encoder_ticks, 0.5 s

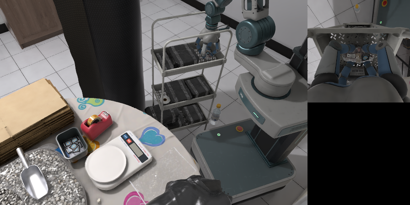R joints 80 -3 15 143 0 22 -121, 147 -401 16, 0 0 -100, 71 70 0, 34, tips 0 -27 156, 26 0 156, 0 26 156, -26 0 155. Torso joints 515. Camera 726 522 824, -19 -62 -76, -96 29 -1
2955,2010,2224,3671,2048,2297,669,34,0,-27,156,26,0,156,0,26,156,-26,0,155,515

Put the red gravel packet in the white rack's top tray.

2955,2011,2256,3670,2049,2264,669,82,0,-52,158,52,0,157,0,52,157,-53,0,157,515
